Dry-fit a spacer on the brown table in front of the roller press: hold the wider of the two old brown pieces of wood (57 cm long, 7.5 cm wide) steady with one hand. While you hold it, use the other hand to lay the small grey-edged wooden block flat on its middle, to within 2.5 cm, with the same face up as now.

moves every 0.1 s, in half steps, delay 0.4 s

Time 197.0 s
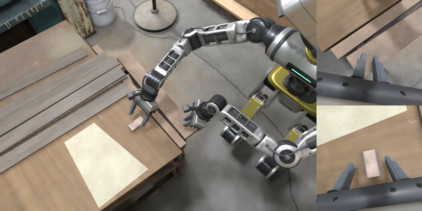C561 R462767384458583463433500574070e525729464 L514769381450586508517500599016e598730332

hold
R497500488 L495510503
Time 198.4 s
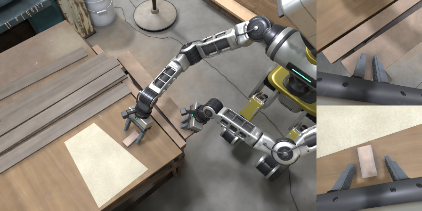C561 R457774368460583461430500571070e522733446 L512776382450586509517500598016e598731335

R500500500500500500460
R500500500500500500460
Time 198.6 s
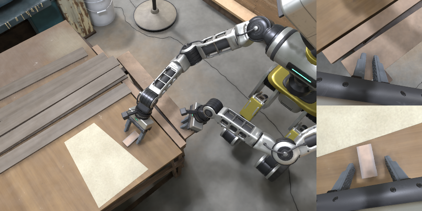C561 R457775368460583461430500571070e523733446 L512776382450586509517500598016e598731335

R498500501500500500460
R498502501500500500465
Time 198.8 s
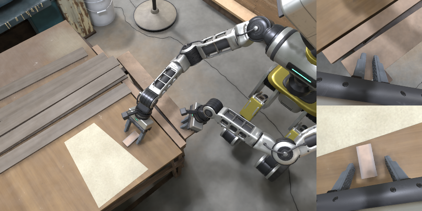C561 R457775368460583461430500571070e523733446 L512776382450586509517500598016e598731335

hold
hold
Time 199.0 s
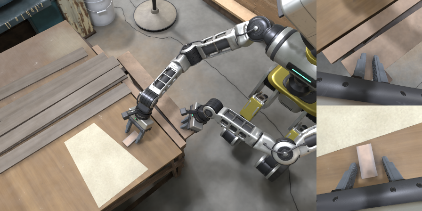C561 R457775368460583461430500571058e523733446 L512776382450586509517500598016e598731335

hold
hold
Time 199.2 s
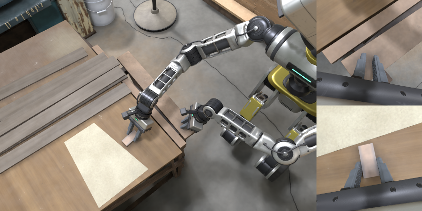C561 R457775368460583461430500571034e523733446 L512776382450586509517500598016e598731335

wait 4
R501494504
R503482512
R510464534500502500500
R520456556499504498500
R528462575499506498500e512486581
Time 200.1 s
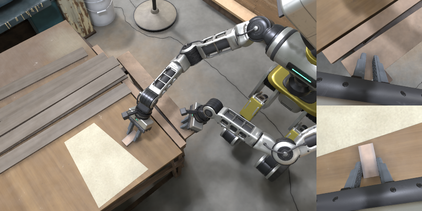C561 R457775368460583461430500571034e523733446 L512776382450586509517500598016e598731335

R533472586500506500500e520480592
R534482592500506500500e524468599
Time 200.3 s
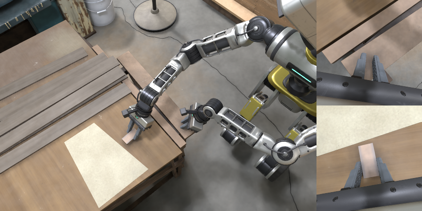C561 R457772370460583461430500571034e522733448 L512776382450586509517500598016e598731335

R534488595499506498500
R534496595499506498500
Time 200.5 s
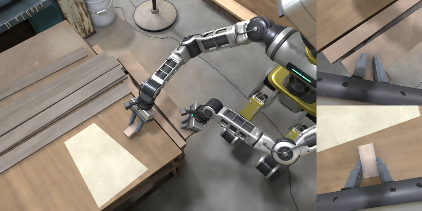C561 R460767377459583462432500573034e523731455 L512776382450586509517500598016e598731335

R534500592500506500500
R530504578
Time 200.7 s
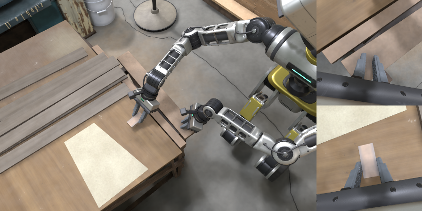C561 R464765387458583463433500575034e525729465 L512776382450586509517500598016e598731335

R523508561502502499500
R520510552502504499500e496356512
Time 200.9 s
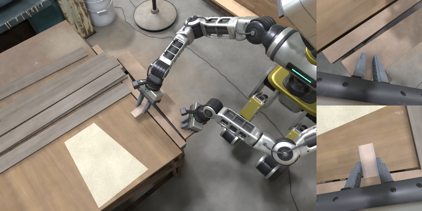C561 R467764398457583464435500576034e528724476 L512776382450586509517500598016e598731335

R522516555500504500500e495356492
R525526567499504498500e505390489
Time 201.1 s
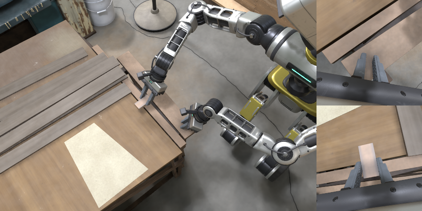C561 R471764408456583465437500578034e531714487 L512776382450586509517500598016e598731335

R522528560499504498500
R513524534
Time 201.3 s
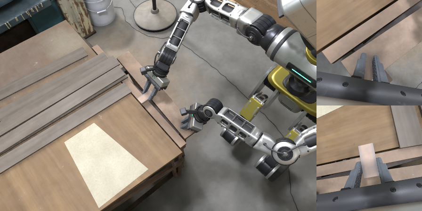C561 R474765414456583465438500578034e532700492 L512776382450586509517500598016e598731335

R505516516
hold
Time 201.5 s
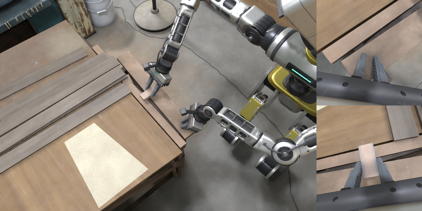C561 R475766419455583466439499579034e531684491 L512776382450586509517500598016e598731335

hold
R499502498
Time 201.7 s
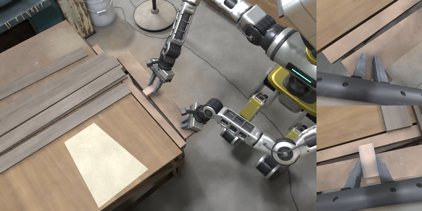C561 R478770426455583466440500580034e533678491 L512776382450586509517500598016e598731335

hold
R500502500
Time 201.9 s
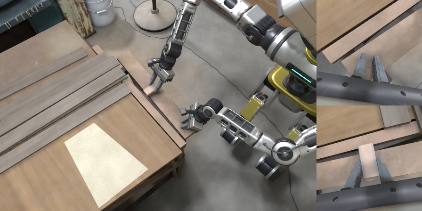C561 R479771428455583466440500580034e533678491 L512776382450586509517500598016e598731335

R503504505
R507510507
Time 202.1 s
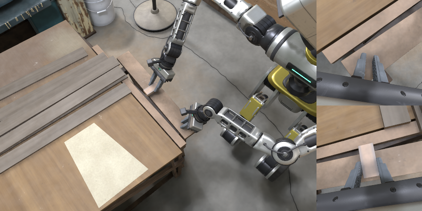C561 R479771428455583466440500580034e533678491 L512776382450586509517500598016e598731335

R508516509
R505520508
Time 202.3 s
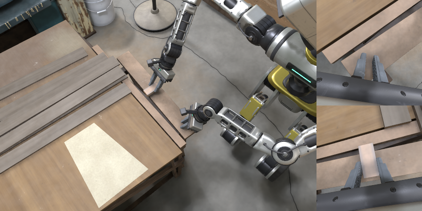C561 R479771428455583466440500580034e533678491 L512776382450586509517500598016e598731335

R502516503
R501512502
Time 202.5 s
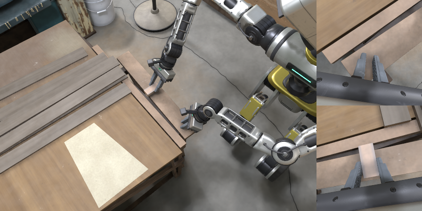C561 R479772428455583466440500580034e533678491 L512776382450586509517500598016e598731335

hold
hold
